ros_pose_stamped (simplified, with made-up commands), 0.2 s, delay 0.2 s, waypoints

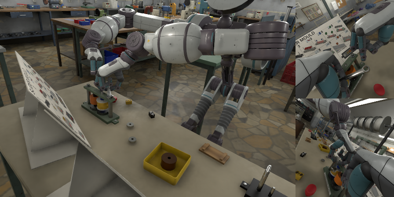R 756 -319 122, 26 37 -89, 52 73 45, 0, tips 30 55 100, 26 60 154, 8 55 93. L 773 -211 107, -2 -9 -100, -87 48 -2, 0, tips 25 -43 133, 27 -71 134, 9 -56 78. Base. Camera 1280 444 514, -68 -57 -47, -67 74 7
right_pose: {position: {x: 0.7557, y: -0.3192, z: 0.1220}, orientation: {x: 0.296, y: 0.926, z: 0.222, w: 0.071}}
right_gripper: {position: 0.0000}
right_thumb: {thumb_x: 0.0301, thumb_y: 0.0547, thumb_z: 0.0998}
right_index: {index_x: 0.0261, index_y: 0.0600, index_z: 0.1538}
right_middle: {middle_x: 0.0084, middle_y: 0.0545, middle_z: 0.0930}
left_pose: {position: {x: 0.7729, y: -0.2114, z: 0.1067}, orientation: {x: 0.507, y: -0.861, z: 0.031, w: 0.032}}
left_gripper: {position: 0.0003}
left_thumb: {thumb_x: 0.0252, thumb_y: -0.0430, thumb_z: 0.1335}
left_index: {index_x: 0.0271, index_y: -0.0713, index_z: 0.1343}
left_middle: {middle_x: 0.0086, middle_y: -0.0560, middle_z: 0.0783}
base: {forward: 0.0000, left: 0.0000, turn_left: 0.000}

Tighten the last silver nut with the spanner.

right_pose: {position: {x: 0.7565, y: -0.3151, z: 0.1218}, orientation: {x: 0.278, y: 0.934, z: 0.215, w: 0.066}}
right_thumb: {thumb_x: 0.0295, thumb_y: 0.0550, thumb_z: 0.0993}
right_index: {index_x: 0.0261, index_y: 0.0597, index_z: 0.1539}
right_middle: {middle_x: 0.0083, middle_y: 0.0542, middle_z: 0.0936}
left_pose: {position: {x: 0.7735, y: -0.2110, z: 0.1067}, orientation: {x: 0.504, y: -0.862, z: 0.032, w: 0.032}}
left_gripper: {position: 0.0000}
left_thumb: {thumb_x: 0.0252, thumb_y: -0.0520, thumb_z: 0.1295}
left_index: {index_x: 0.0290, index_y: -0.0632, index_z: 0.1306}
base: {forward: 0.0001, left: 0.0001, turn_left: 0.001}
